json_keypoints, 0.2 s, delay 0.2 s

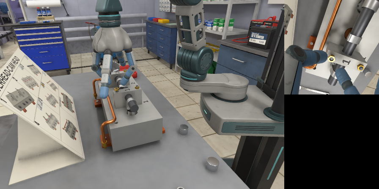R 512 238 198, 0 0 -100, -100 2 0, 27, tips 0 -23 157, 124 0 138, 0 23 157, -124 0 138. Base. Camera 386 738 413, 8 -88 -47, -100 -8 -3
{"arm": {"points": [511.8, 238.0, 317.8, 535.5, 237.8, 197.8, 488.2, 238.8, 197.8], "thumb": [0.0, -23.3, 157.1], "index": [123.9, 0.0, 138.1], "middle": [0.0, 23.0, 157.0], "ring": [-124.4, 0.0, 137.8]}, "base": [0.0, 0.0, 0.000]}

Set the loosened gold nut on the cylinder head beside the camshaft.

{"arm": {"points": [512.2, 238.3, 304.7, 525.6, 238.3, 184.7, 498.8, 238.6, 184.7], "thumb": [0.0, -19.3, 157.6], "index": [124.2, 0.0, 137.9], "middle": [0.0, 19.8, 157.9], "ring": [-124.6, 0.0, 138.3]}, "base": [0.1, 0.0, 0.000]}
